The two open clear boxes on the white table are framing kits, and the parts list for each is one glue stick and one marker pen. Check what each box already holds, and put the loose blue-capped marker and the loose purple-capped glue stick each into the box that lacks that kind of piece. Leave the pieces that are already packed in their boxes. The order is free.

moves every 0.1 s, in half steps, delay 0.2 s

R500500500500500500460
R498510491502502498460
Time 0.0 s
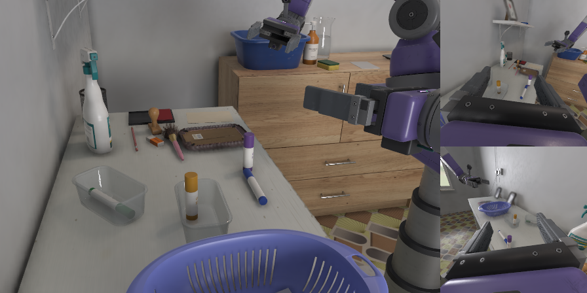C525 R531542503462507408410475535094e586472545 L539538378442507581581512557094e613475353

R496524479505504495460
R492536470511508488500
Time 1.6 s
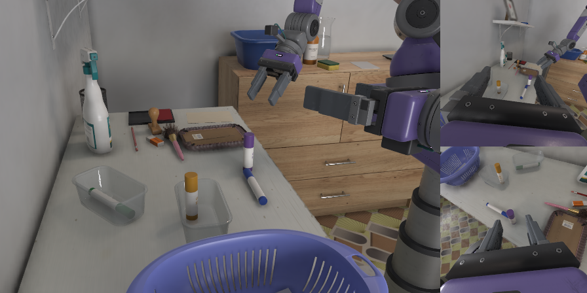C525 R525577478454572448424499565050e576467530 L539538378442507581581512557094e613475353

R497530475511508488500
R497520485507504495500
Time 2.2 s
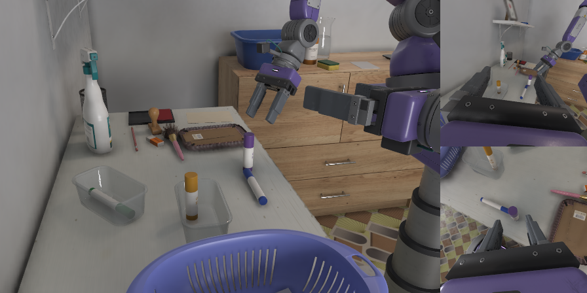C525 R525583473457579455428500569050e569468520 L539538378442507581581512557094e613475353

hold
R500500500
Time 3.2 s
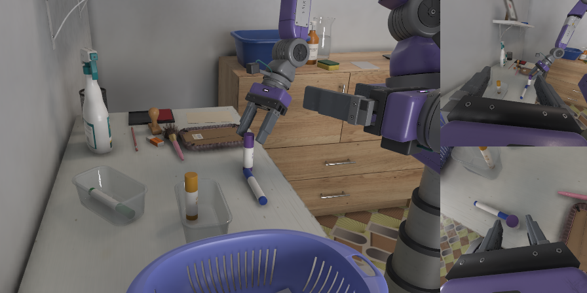C525 R518596466457579456428500569050e556478512 L539538378442507581581512557094e613475354

R498502498500500500460
hold
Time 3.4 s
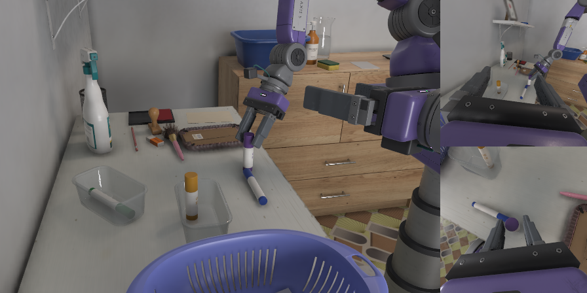C525 R517597465457579456428500569025e556479511 L538538378442507581581512557094e613475353

hold
hold
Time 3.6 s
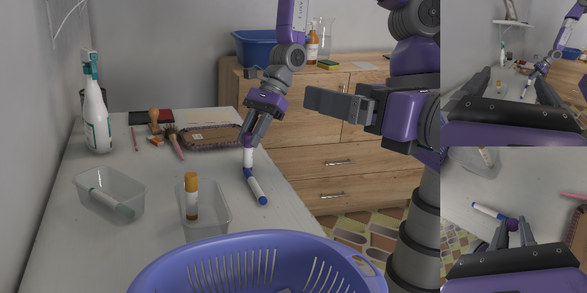C525 R517597465457579456428500569024e555479511 L539538378442507581581512557094e613475353

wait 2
R500476500
R496448497
R482424490500502500500
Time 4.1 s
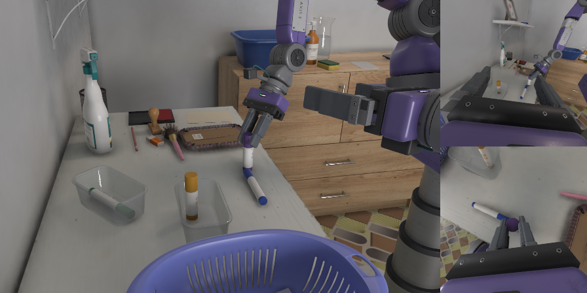C525 R517595465457579456428500569024e557478511 L538538378442507581581512557094e613475353

R464416478e547448491
R440428465500504500500
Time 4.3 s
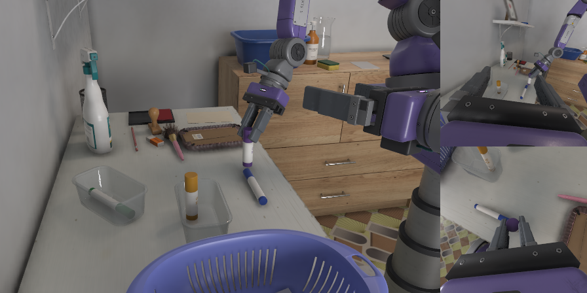C525 R516587465457579456428500570024e562472512 L539538378442507581581512557094e613475353

R419450455500506500500
R407474448500508500500
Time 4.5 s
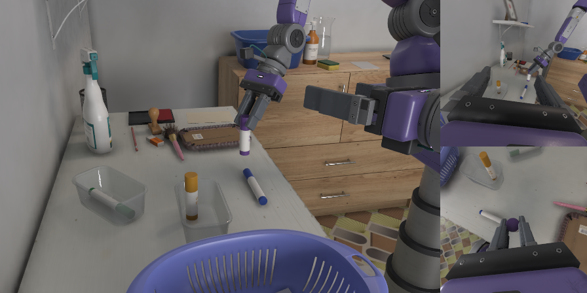C525 R512580462457579456429500570024e565468510 L539538378442507581581512557094e613475353

R403490447500508500500
R403498445500506502500
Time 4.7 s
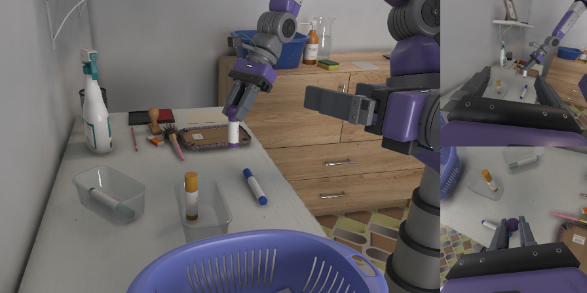C525 R503576457456579457431500572024e563470508 L539538378442507581581512557094e613475353

R403500445500506502500
R403502445500506502500
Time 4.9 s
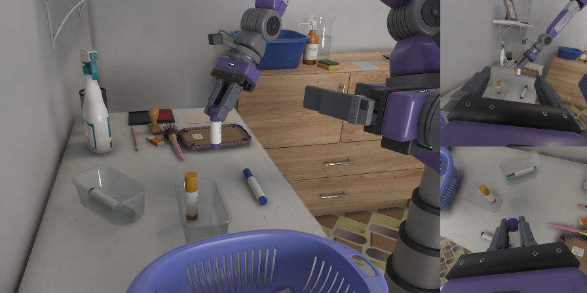C525 R492575451455579459433500574024e558475505 L539538378442507581581512557094e613475353

R403504445500506502500
R403504447500508500500
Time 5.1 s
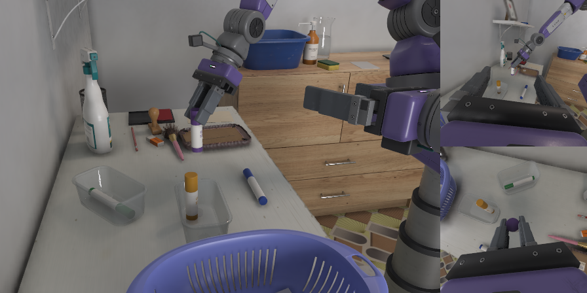C525 R482575445454579459434500575024e553481501 L539538378442507581581512557094e613475353

R403502447500508500500
R407502448500506502500
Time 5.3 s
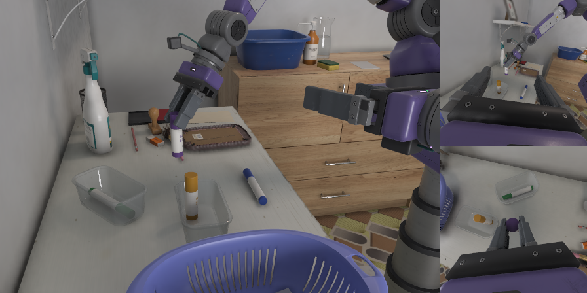C525 R472576439453579461436500577024e548489498 L539538378442507581581512557094e613475353

R412504449500504502500
R430504461
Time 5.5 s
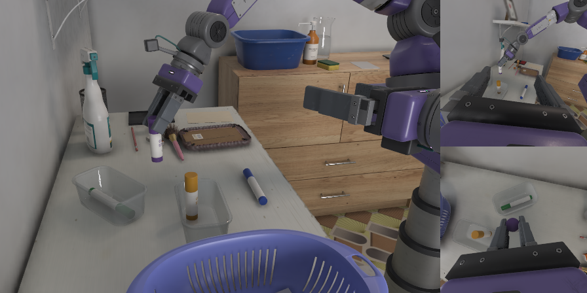C525 R461576434452579462438500579024e544498492 L539538378442507581581512557094e613475354

R452504474500502502500
R475502485
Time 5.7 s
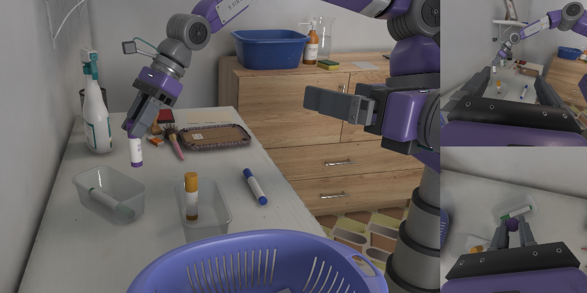C525 R452576429452579462439501579024e541508487 L538538378442507581581512557094e613475354

R489500494e497524493
hold
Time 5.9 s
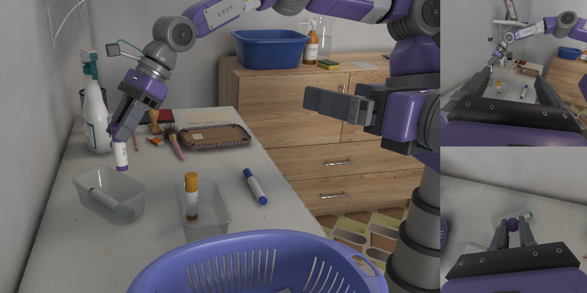C525 R448577426451579463440501580024e541513483 L538538378442507581581512557094e613475354

hold
hold
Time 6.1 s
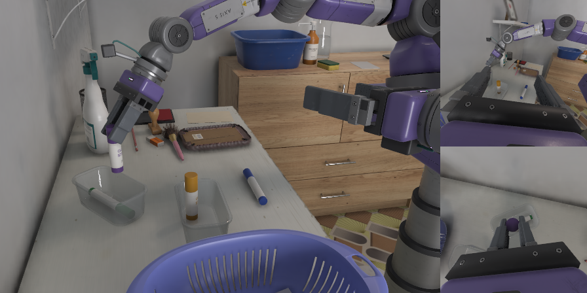C525 R448577426451579463440500580024e541515483 L539538378442507581581512557094e613475353

hold
R500520498
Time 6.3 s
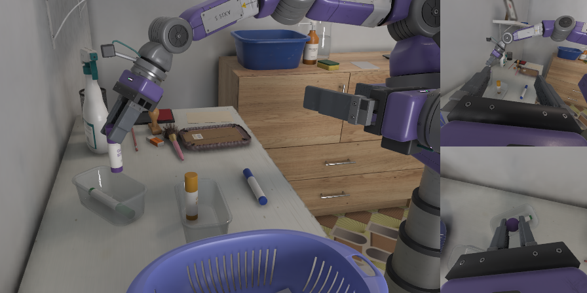C525 R448577426451579463440500580024e541515483 L538538378442507581581512557094e613475353

R500540500
R500556500
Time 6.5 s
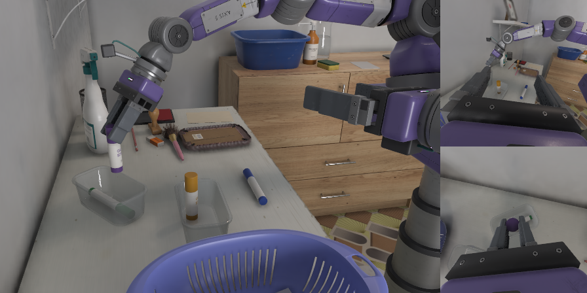C525 R448579426451579463439500580024e540515483 L539538378442507581581512557094e613475353

R500558500
R500550500
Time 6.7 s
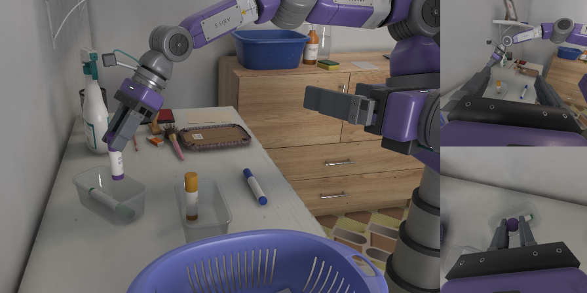C525 R448584426451579463439500580024e540519483 L538538378442507581581512557094e613475353

R500538500
R498530500
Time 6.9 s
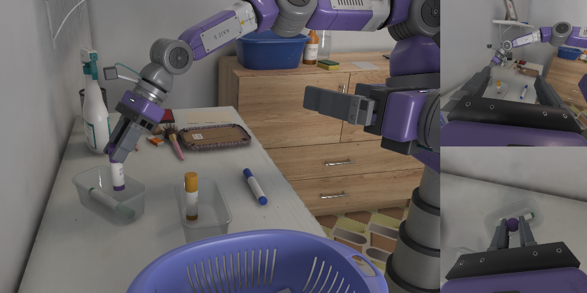C525 R448590426451579463440500580024e540523482 L539538378442507581581512557094e613475353

R498526498
R498516498
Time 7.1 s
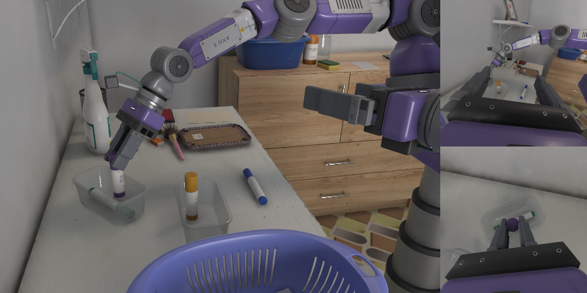C525 R448593426451579463439500580024e540526481 L539538378442507581581512557094e613475353

R500510498500500500519
hold
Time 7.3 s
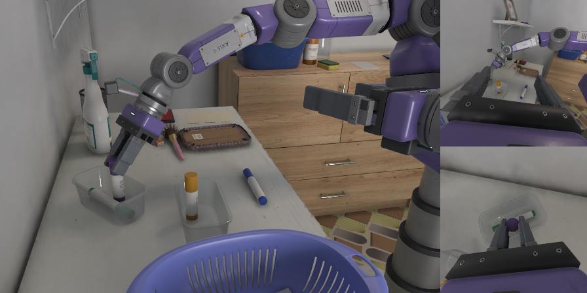C525 R447595426451579463440500580024e540528481 L538538378442507581581512557094e613475353

R500502500
hold
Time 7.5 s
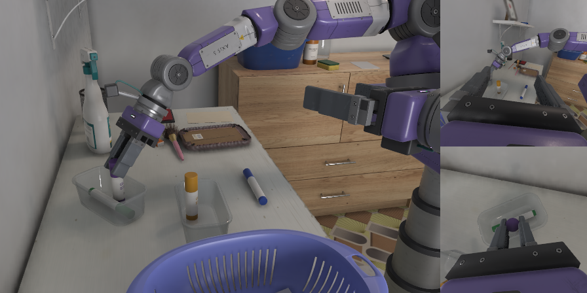C525 R447595426451579463440500580024e540528480 L539538378442507581581512557094e613475353

hold
hold
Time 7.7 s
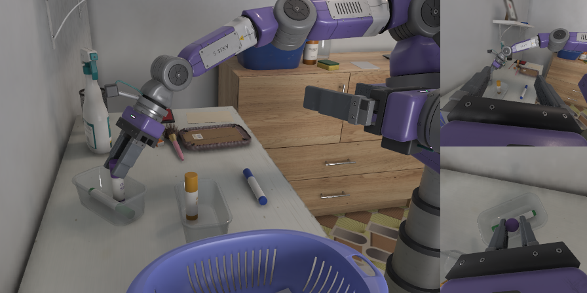C525 R447595426451579463440500580042e540528480 L539538378442507581581512557094e613475353

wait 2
R505480503 L494516517498500500460
R514460511 L488532536493502496460
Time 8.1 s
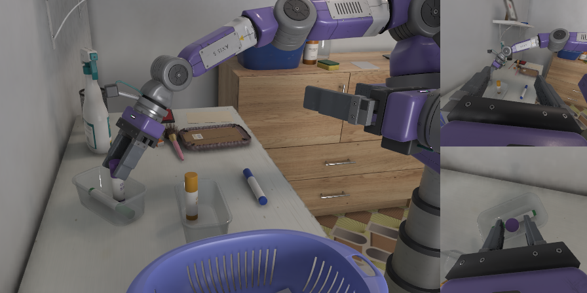C525 R447596426451579463440500580043e540528480 L539538378442507581581512557094e613475353

R523440527 L484548556484506491460
R532434541500500500540 L482556566476508487500
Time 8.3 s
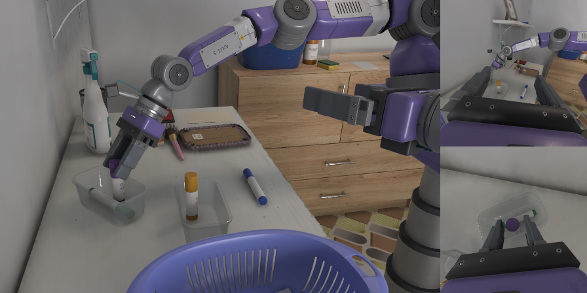C525 R449591426451579463440500580043e540522484 L537542382442509581582512557094e611476354

R539436559500500500540 L482562568471510484500
R543448570500500498540 L483562564469510481463
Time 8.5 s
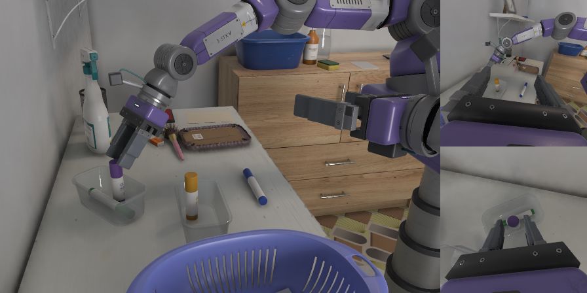C525 R451586429451579463440500580043e540512490 L536546387445516582583513554086e608476355

R546458577500500498540 L483562564469510481500
R545464579500500500540e532428564 L483562564469510483500
